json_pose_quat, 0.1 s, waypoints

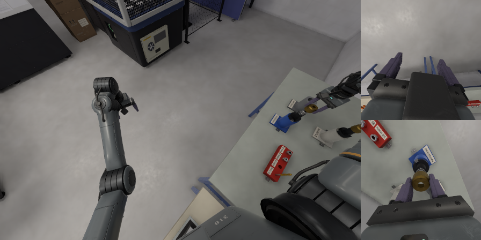R 194 -840 227, 0 0 -100, 100 -7 0, 43. L 636 86 221, 0 0 -100, 0 -100 0, 94. Camera 215 -28 801, 38 -19 -90, -45 -89 0
{"right": {"position": [0.194, -0.840, 0.227], "rotation": [0.001, -0.731, -0.682, 0.000], "gripper": 0.043}, "left": {"position": [0.636, 0.086, 0.221], "rotation": [0.000, -1.000, 0.000, 0.000], "gripper": 0.094}}

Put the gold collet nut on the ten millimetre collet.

{"right": {"position": [0.194, -0.840, 0.207], "gripper": 0.033}, "left": {"rotation": [0.000, -1.000, -0.003, 0.000]}}
